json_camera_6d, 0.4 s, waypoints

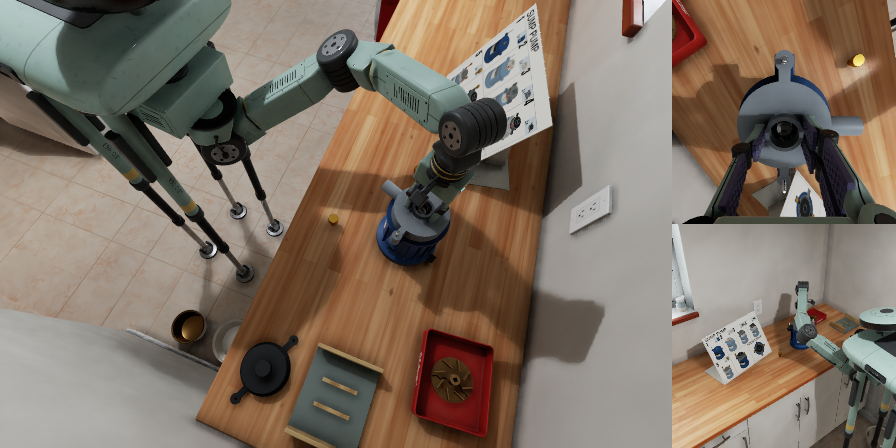R 189 -38 686, -2 41 91, -71 -65 28, 44. Base. Camera 798, 2 -41 -91
{"arm": {"position": [0.189, -0.038, 0.686], "rotation": [-0.709, 0.637, -0.302, -0.705, -0.653, 0.275], "gripper": 0.044}, "base": [0.000, 0.000, 0.000]}

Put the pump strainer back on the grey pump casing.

{"arm": {"position": [0.189, -0.038, 0.685], "rotation": [-0.716, 0.628, -0.304, -0.697, -0.661, 0.278], "gripper": 0.062}, "base": [0.000, 0.000, 0.000]}
